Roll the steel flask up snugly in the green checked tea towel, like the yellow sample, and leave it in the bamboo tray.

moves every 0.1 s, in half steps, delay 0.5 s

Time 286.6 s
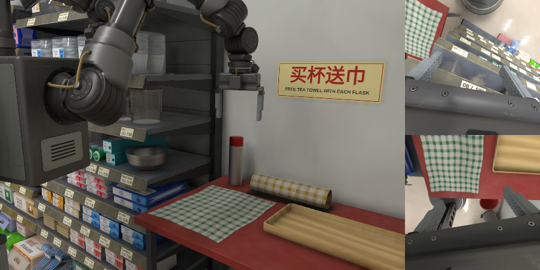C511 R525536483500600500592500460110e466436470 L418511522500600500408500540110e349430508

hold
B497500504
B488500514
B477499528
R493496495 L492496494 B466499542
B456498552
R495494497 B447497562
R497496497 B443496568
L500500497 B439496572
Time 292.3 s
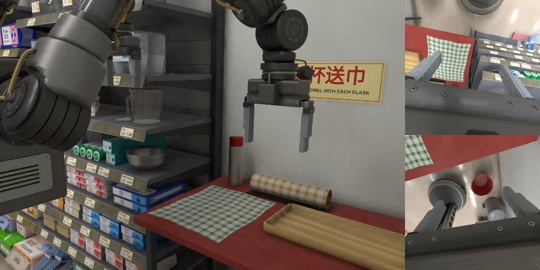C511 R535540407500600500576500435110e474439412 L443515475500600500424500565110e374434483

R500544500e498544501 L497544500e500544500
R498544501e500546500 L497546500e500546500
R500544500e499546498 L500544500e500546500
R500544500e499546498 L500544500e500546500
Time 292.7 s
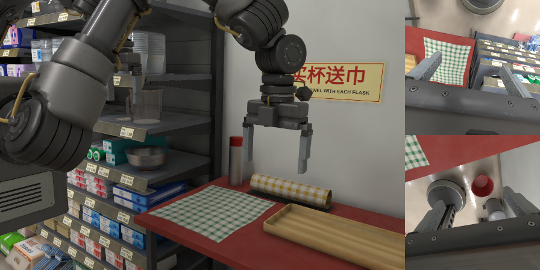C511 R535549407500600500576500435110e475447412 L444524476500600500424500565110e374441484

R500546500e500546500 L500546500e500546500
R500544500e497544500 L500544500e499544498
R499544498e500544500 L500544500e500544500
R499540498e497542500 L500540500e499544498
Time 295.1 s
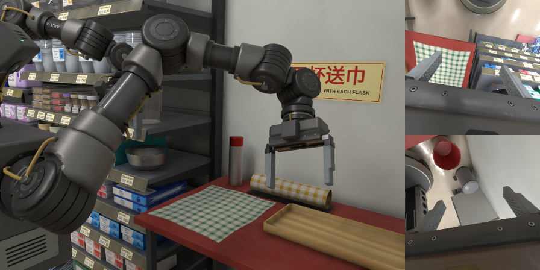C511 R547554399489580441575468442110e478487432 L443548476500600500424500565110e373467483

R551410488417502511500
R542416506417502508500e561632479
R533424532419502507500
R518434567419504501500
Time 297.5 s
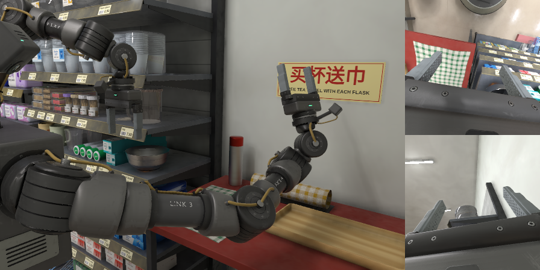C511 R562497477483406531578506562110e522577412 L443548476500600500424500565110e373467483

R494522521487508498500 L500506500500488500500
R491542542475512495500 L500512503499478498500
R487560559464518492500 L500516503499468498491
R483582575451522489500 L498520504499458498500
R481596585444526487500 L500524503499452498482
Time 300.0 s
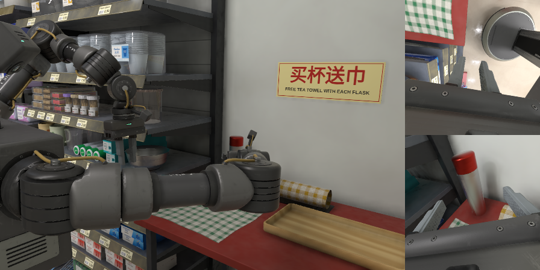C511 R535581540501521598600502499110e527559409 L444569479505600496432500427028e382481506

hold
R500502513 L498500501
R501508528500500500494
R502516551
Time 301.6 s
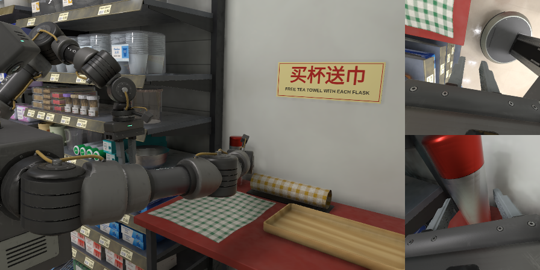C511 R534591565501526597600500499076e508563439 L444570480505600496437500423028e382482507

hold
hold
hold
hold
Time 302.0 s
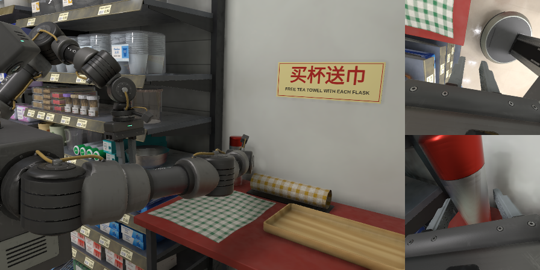C511 R534591566501526597600500499076e506564441 L444570479505600496437500423028e382482507

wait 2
R499492498
R499484498499500498500
R493464492492500494500
R487448485484500487500e521432482
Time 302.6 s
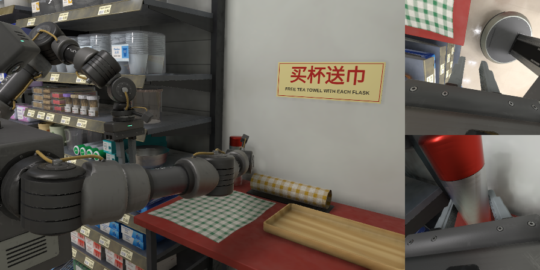C511 R534591566501526597600500499056e506564441 L444570480505600496437500423028e382482507

R478428471470496478500e517390483
R468420459457494471500
R463416448446490465500
R456426437438488461500
R459448427436486463500
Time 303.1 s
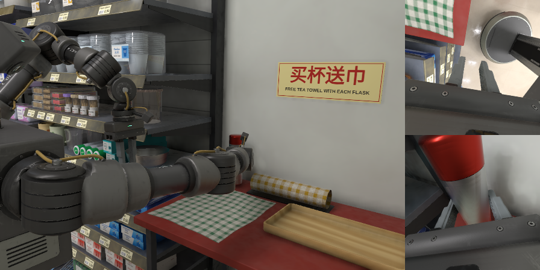C511 R533588566501528596600499499056e508561440 L444570480505600495437500423028e382482507

R461478420437484467500
R467518412441482471500
R469548405442480476500
R469570400443478480500e473468505
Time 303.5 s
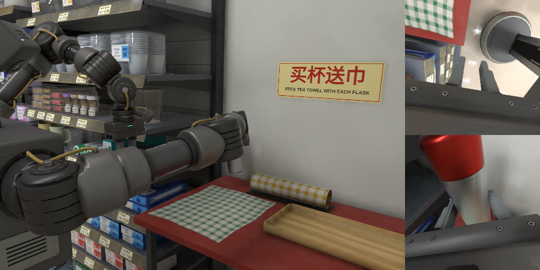C511 R528574559505551586598481505056e509537438 L444570480505600496437500423028e382482508

R471576399444478484500e474478509
R469578397444476487500
R468578398443476489500
R468576398445476492500
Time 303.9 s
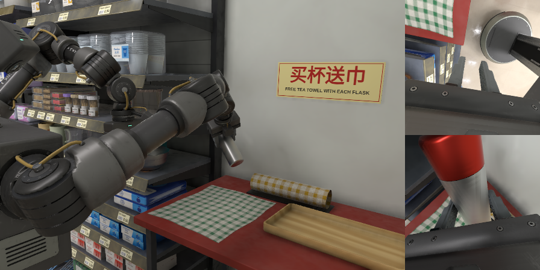C511 R521569544513579559590465527056e498517441 L444570480505600496437500423028e382482508

R468576401445476494500
R473574410451478498500
R474572424457480500500
R481568445470486502500
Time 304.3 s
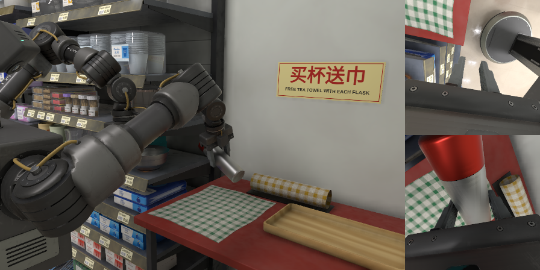C511 R515583524517594529580469552056e493512442 L444570480505600496437500423028e382482507

R487558466480492501500e493530519
R494546484490496501500e496524514
R496532495e499516508
R499520498
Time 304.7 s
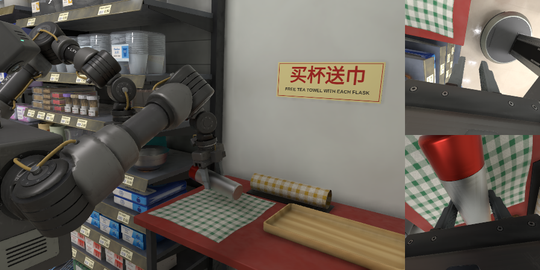C511 R509599503520598494567490573056e488516448 L444570480505600496437500423028e382482507

R499512498
hold
hold
R500500500
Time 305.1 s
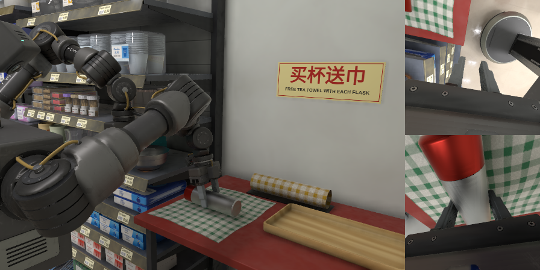C511 R507610497520597484563500577056e488520450 L444570480505600496437500423028e382482507

hold
hold
hold
R500498500500500500522
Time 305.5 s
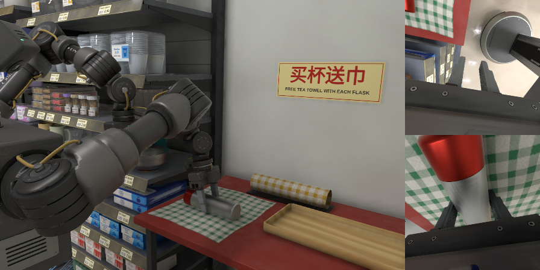C511 R507612497520597484563500577056e488521451 L444570480505600496437500423028e382482508

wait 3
L500502500
R497490503 L506508500
R495478504 L511518504
R490454506 L523532509
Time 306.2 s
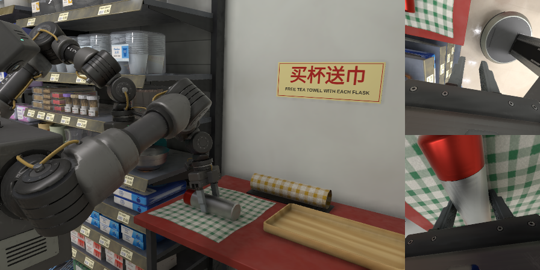C511 R507612497520597484563500577067e488521451 L444570480505600496437500423028e382482508

R488436505 L533546511
R491430487503500503500 L543558513e547534496
R499438462507500508500 L548568516
R511462424510500512500 L553572518
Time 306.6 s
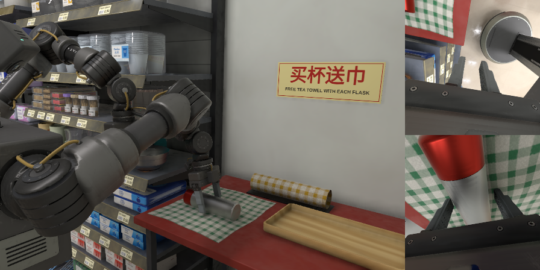C511 R507612497520597484563500577078e488521451 L444571480505600496437500423028e383482508

R519484399512500516500e598460378 L556574516
R513510389513500518500 L554574517503500500500
R501526391513500518476 L551572517
R490540400513500518500 L546564516
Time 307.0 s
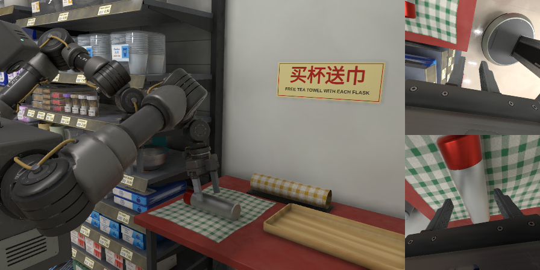C511 R505601497520597484563500578078e486514449 L450579482505600495437499423028e390487508

R485546412512500516460 L539556514
R485540436508500512460 L529540509
R489526457505500509469 L519526507
R493512480 L508512503
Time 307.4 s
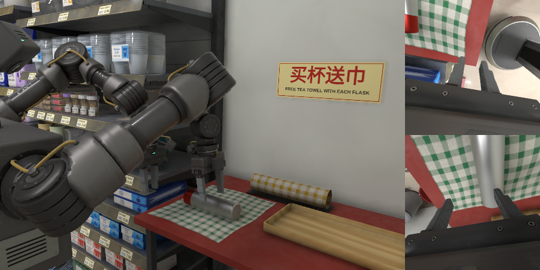C511 R508597480511599492563500578078e503506427 L461594485504600496437499423028e401498507

hold
R499502498500500500500
hold
hold
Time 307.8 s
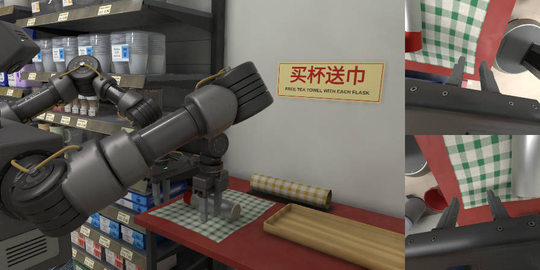C511 R505605463500600500563500578045e518512407 L469605488504600496437500423028e409507506

R501512502 L501512502
R501524504 L502524506
R501538504500502500500e502518517 L504538507
R502542506 L505540506
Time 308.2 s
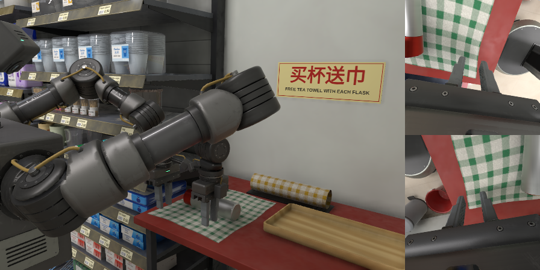C511 R505606460498600501563500578028e520513404 L470607488505600496437500423028e410509505

R500534503 L503532503e510534512
R498520501 L501520502e505526515
hold
R500502500500500500490 L498502501500500500490
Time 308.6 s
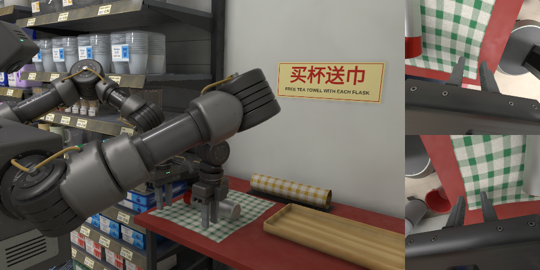C511 R505609460498600501563500578028e520515404 L470609489505600497437500423028e411510506

R503502503 L503502503
R505502506500500500490 L505502506500500500490
R507502508500500500490 L507502508
R508502509500500500491 L505502509500500500491
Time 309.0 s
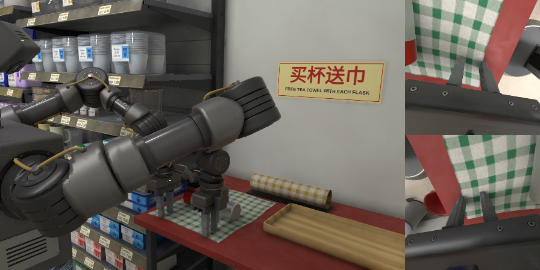C511 R505615461498600501564500577028e521518407 L471615489505600496437500423028e413516508

R508502509500500500495 L506502510500500500491
R508502506 L507502508500500500495
R507502505 L505502506
hold
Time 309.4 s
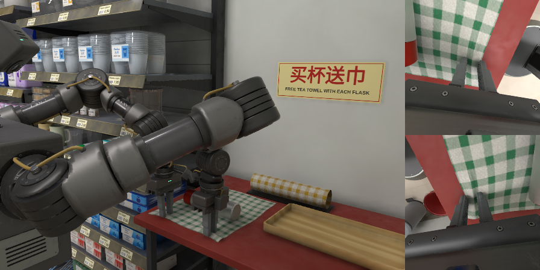C511 R505615461498600501564500577018e521518407 L471615490505600496437500423018e413516508

hold
R500502500
hold
hold
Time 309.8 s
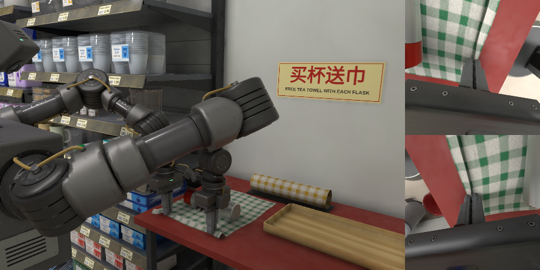C511 R507615463498600501564500577002e520519408 L472615492505600496437500423002e413517508

R503496503 L501496502
R505488506 L504488505
R509474511 L508476509
R510460512 L510466512
R513452518 L513458515502500499500
R515448521 L514454519505500496500
R522448529500500497500 L518452524508500493500
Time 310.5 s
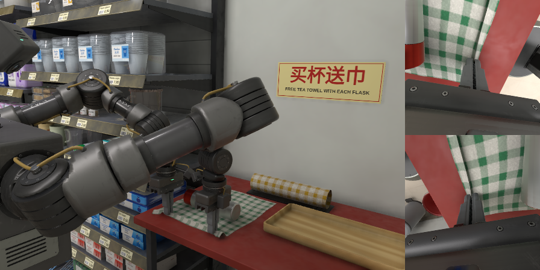C511 R507615463498600501564500577002e520519408 L473615492505600496437500423002e413517508

R526450533 L522452529512500490500
R531454539 L527456532516500488500
R537462542502500499500e475482529 L534458539519500486500
R540472547e475488535 L539468545520500483500
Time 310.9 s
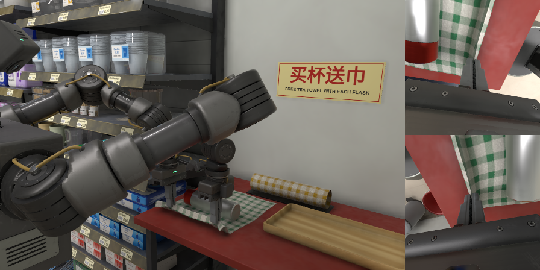C511 R509607466498600501564500577002e519515408 L475608495505600497437501423002e413514507

R543482550503500497500e476498542 L540476550523500480500e500502503
R540494553e479508547 L539488551523500480500
R537506550 L539500551523500480500e508520509
R535516544503500497500 L536510545523500480500e509524511
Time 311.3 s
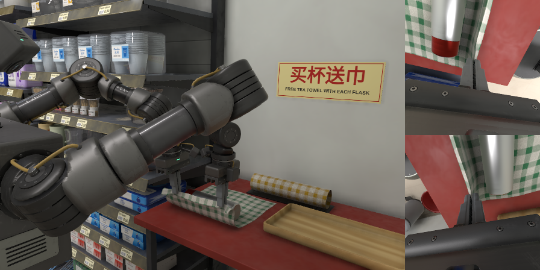C511 R515598473499600502564499577002e515510411 L479599500512599505437512423002e411508504

R531520536 L533516538524500482500e509528511
R525520529e498532528 L527516532524500482500e508526512
R518520521502500499500e501532523 L521514524520500483500e506526513
R512514514e502522514 L514510517515500487500e502522514
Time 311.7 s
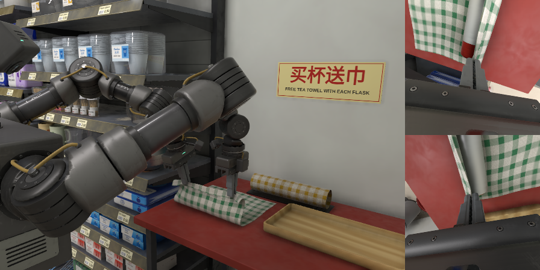C511 R523595483500600503564498577002e510510419 L487595510524595520440530426002e411508503

R507508508 L509506511511500491500e502518511
R501504504502500499500 L504500505508500493500
hold
R500500500
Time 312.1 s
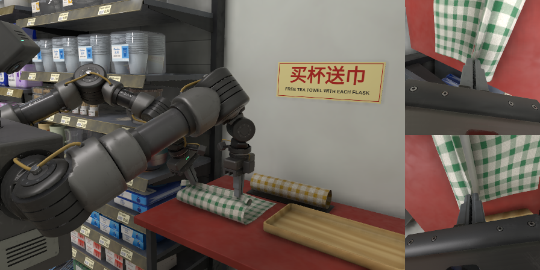C511 R529598490501600504564496577002e508515427 L493598517535587534444549433002e413513505

L500500500
hold
R503498503500500500526 L501500502500500500526
R508498509 L504496505
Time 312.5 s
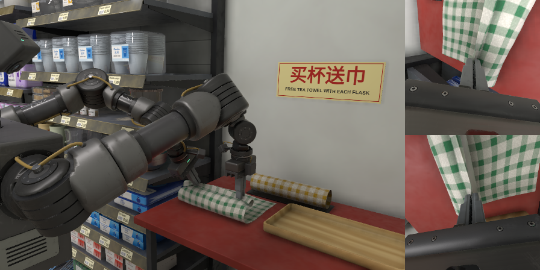C511 R530600491502600505563495577002e508518430 L495599519540583539448556436002e413516507

R512498514 L504494507
R512500516 L505492509e500504503
R509494513 L505494506e501510507
R507486508 L505486506e498506507
R498474504504500499521 L499474498498500501519e494494505
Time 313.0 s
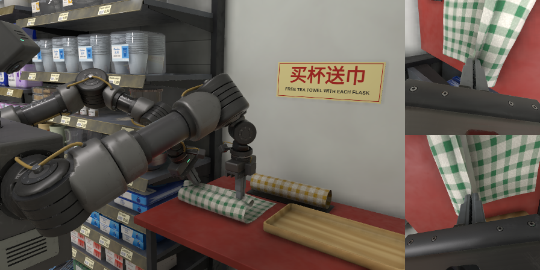C511 R530600491502600505563495577006e508518429 L495599519540582540448556436002e413516507

R486468502511498498500 L492464491497502500500
R466474497523496496540 L482466482496502498529
R447490493537494494532e575504382 L468482466495504497500
R430498492549492492529e582524366 L460498453492506497523
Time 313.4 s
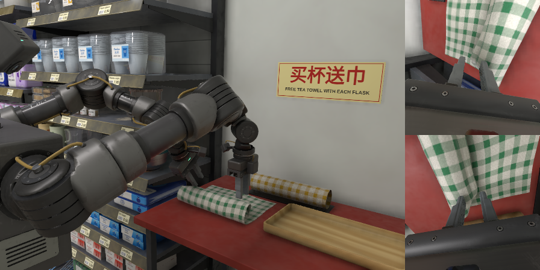C511 R532600494501600505563495577028e506519433 L496597521540582540448556436028e413517508

R421504491556492491500 L452508444489506496500
R417506490556492491500 L449512444489506496500
R431506491544494493500 L457510456492506497500
R454502492529496496500 L472508471494504500500
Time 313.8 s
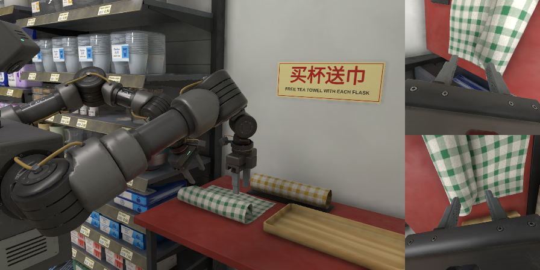C511 R530595495503599512563489577055e509515427 L495592520541583538447555436061e411514509

R477502498514496498500 L488504486
R492504499506498500500
hold
R500500500
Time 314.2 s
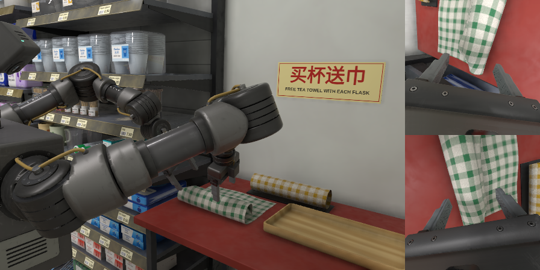C511 R515596493508589545557459571084e523521403 L486592509545584531446553434084e405511515

hold
R501508504
R499518511
R500534521499502498500
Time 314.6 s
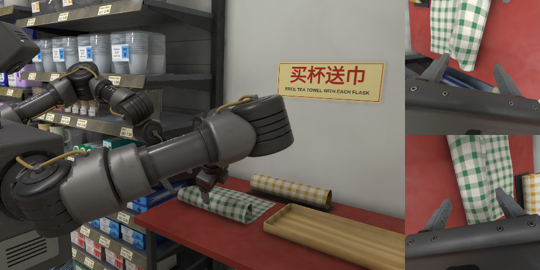C511 R509596492508582557554448566084e526525397 L483593505545585528445551434084e404511516

R501544528497502500496
R502548530 L498500501499500498500
R502542527500500500496
R503532521e497516524
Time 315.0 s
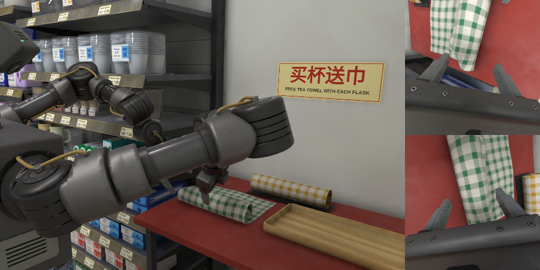C511 R509597492508582557554448566084e526525397 L483593506545585528445551434084e404511516

R500520516502500499474 L500500497
R499510508
R500506503
hold
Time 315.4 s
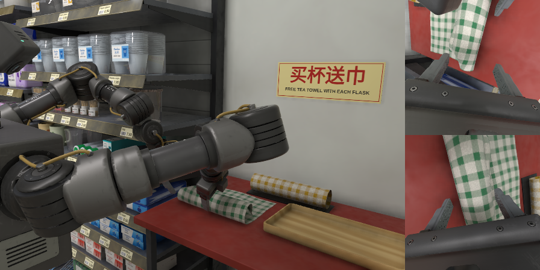C511 R510605498508582556555449566076e526530403 L483593506546584528445551434084e404511516

R500504500498500501500 L500500500500500500497
R493504492489500509500 L496500495
R484504482477500520490 L491500489
R475506468462500533500 L484504482
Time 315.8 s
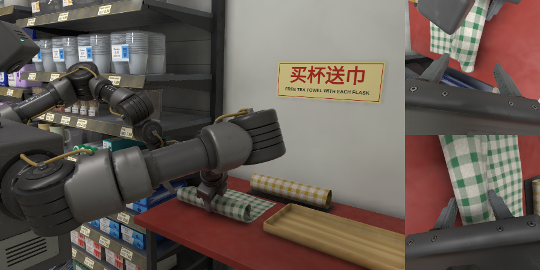C511 R510609500509582557555448566058e525532406 L483593505546584528445551434084e404511517

R465506456450500540500 L482510476501500502500
R461508449441498548500 L485524473
R457508447437498552500 L492538475
R461508449434498552500e454494587 L497550481500498500500
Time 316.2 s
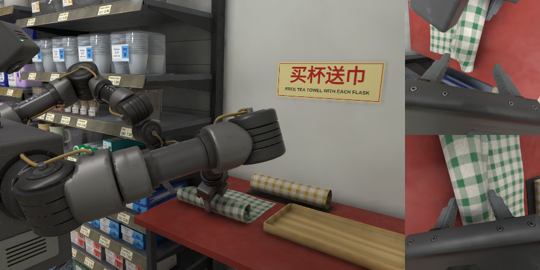C511 R509609500506584554556452567058e525532407 L482593505546584528445551434081e404511517

R464506455435498550500 L501554486500498500493
R471506467443500544500 L505550490
R479506481456502535500e420510609 L510542499500500500469
R489504491471500522500e438502575 L510528502
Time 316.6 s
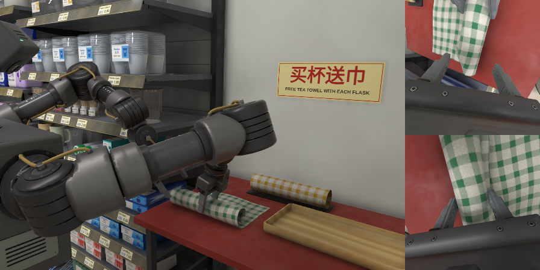C511 R502609491477595520563500577058e520529416 L479597500545584528445552434081e406512515

R495504494487500509510e468502536 L505514503
hold
R497502497
hold
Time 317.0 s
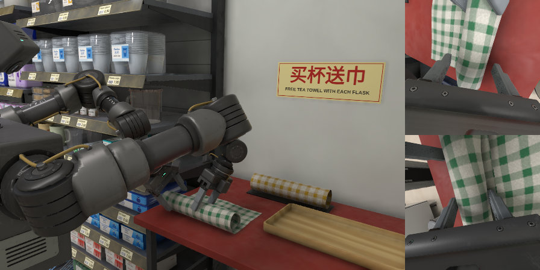C511 R497609485451587488557542570058e511529431 L479606498545584529446552434070e409517514

R500500500500500500508 L501508502498500501490
R502500499511498491500 L501508502494500505500
R506500500527498477500e569484409 L501508502488500510500
R508498501545500464500 L500508500483500514500
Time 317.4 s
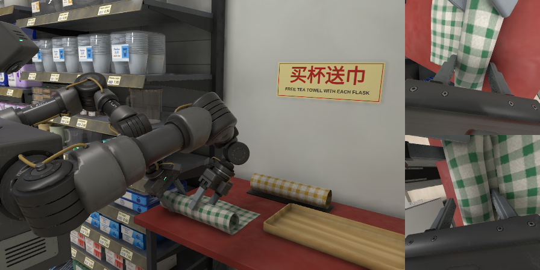C511 R496609484446582481555551566068e504529441 L480608498546584529446552434058e410519514

R507492502559500455500 L499508498480500517500
R503492503566500448500 L497508497479500518500
R500496506572500443500e549498382 L497510497479502518500
R498500504571500444497 L499510498483502514500
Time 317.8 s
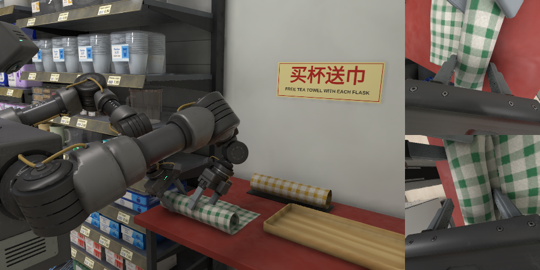C511 R496609484450585484556546569076e505529439 L480608498545585527445550433058e410520514

R498502501563500451500 L497510497489502509500
R500504503545500464474 L497510497494500505500
R501506504526500481500
L497510500497500503510
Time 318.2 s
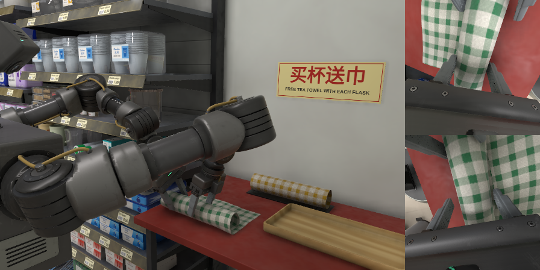C511 R497608484479596521563497578076e521527413 L481608498536592517441536428058e409520517

hold
hold
hold
R501506502491498505500 L500496500502500499508
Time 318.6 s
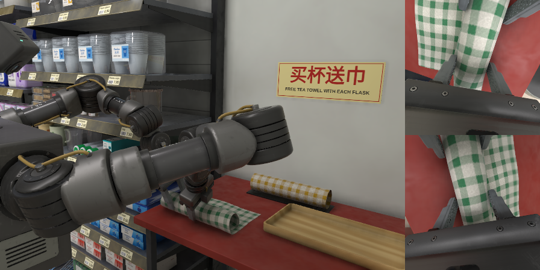C511 R497608484507582557555449567058e527531399 L481608498532594512440530426058e408521518

R500506500475500517500 L497492500508500493500
R500508500456500532500 L497490500514500488500
R500510497437500549500e474476565 L497492500520500483500
R498510494426498558500 L500498500523500483497
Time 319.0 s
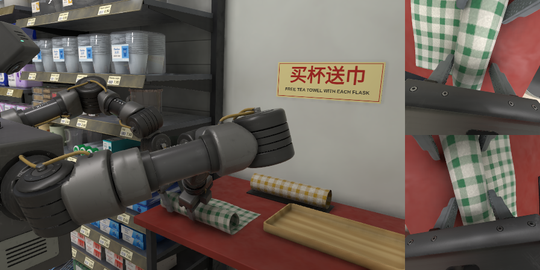C511 R497608485507582557555448566058e527531398 L480609498531594511439529426068e409522518

R498510491422500559500 L501504502519500486500
R496510493426500555500 L504506505514500488500
R495508494437500549500 L503504503509500492500
R493508495449502542500 L501504502505500496477
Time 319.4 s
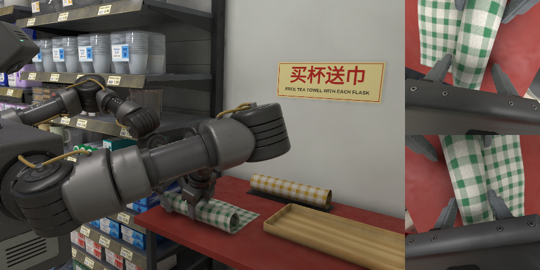C511 R497608485495591542560469574058e526529401 L480608498536592517441537428076e408521518

R494506500468502525500
R496504501486500512510 L504502502
R494504500
R494504500497500503500
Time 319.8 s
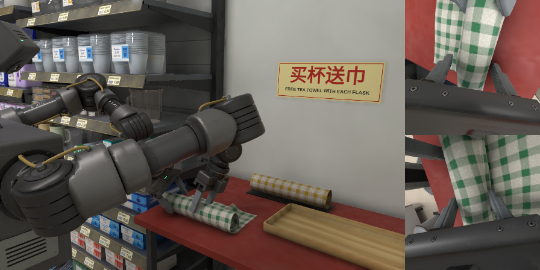C511 R497608484459591496560530574058e517527422 L480608498545585527445550433073e410520515

hold
hold
hold
R499500498500500500508 L501502502498500501500
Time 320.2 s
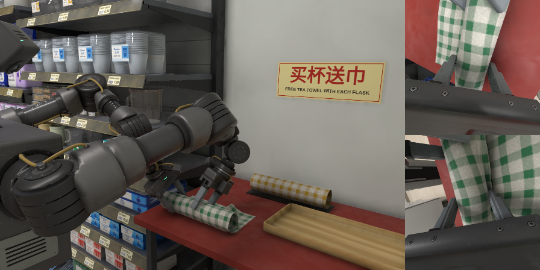C511 R497608484446583482555550567058e504530440 L480609498545585528446551434058e410520514

R500498497512500490500e541488449 L500502500494500505500
R504498499530498477500 L500504500488500510500e494496505
R507494502547498462500 L500502500483500514500
R505492503559500452500 L499502498480500517500
